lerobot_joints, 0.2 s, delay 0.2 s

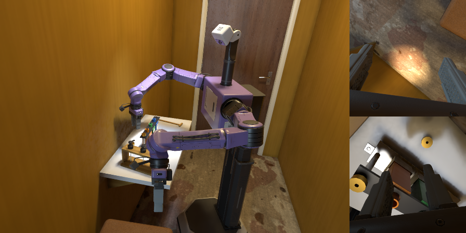R joints 103 31 67 86 76 90 -3, 556 -138 170, 0 0 -100, 46 -89 0, 44. L joints 137 74 39 86 42 103 -29, 501 610 256, 6 46 -89, -7 -88 -46, 94. Torso joints 811. Base. Camera 581 1222 879, -18 -89 -43, -98 17 5
{"right_j1.pos": 103.4, "right_j2.pos": 31.0, "right_j3.pos": 67.3, "right_j4.pos": 85.9, "right_j5.pos": 76.1, "right_j6.pos": 90.2, "right_j7.pos": -2.7, "right_grip.pos": 46, "left_j1.pos": 136.9, "left_j2.pos": 74.2, "left_j3.pos": 38.7, "left_j4.pos": 86.0, "left_j5.pos": 42.0, "left_j6.pos": 102.9, "left_j7.pos": -28.9, "left_grip.pos": 100, "t1.pos": 810.8, "forward.pos": 0.0, "left.pos": 0.0, "turn_left.pos": 0.0}

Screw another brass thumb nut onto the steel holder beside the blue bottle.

{"right_j1.pos": 96.8, "right_j2.pos": 31.1, "right_j3.pos": 64.4, "right_j4.pos": 79.4, "right_j5.pos": 76.4, "right_j6.pos": 82.6, "right_j7.pos": -26.4, "right_grip.pos": 46, "left_j1.pos": 136.8, "left_j2.pos": 74.1, "left_j3.pos": 38.8, "left_j4.pos": 85.9, "left_j5.pos": 42.0, "left_j6.pos": 102.9, "left_j7.pos": -28.9, "left_grip.pos": 100, "t1.pos": 810.7, "forward.pos": -0.1, "left.pos": 0.0, "turn_left.pos": 0.0}
